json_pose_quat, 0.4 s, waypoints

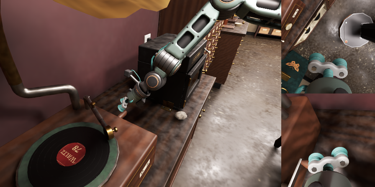R 684 -497 116, 66 -24 -71, -34 -94 0, 40. L 453 -62 402, 1 -3 -100, -94 33 -2, 40. Camera 745 40 539, -21 -80 -56, -97 23 4
{"right": {"position": [0.684, -0.497, 0.116], "rotation": [0.065, 0.912, -0.162, 0.372], "gripper": 0.040}, "left": {"position": [0.453, -0.062, 0.402], "rotation": [0.003, 0.576, -0.817, 0.015], "gripper": 0.040}}

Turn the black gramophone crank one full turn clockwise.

{"right": {"position": [0.680, -0.494, 0.052], "rotation": [0.066, 0.911, -0.162, 0.375]}}
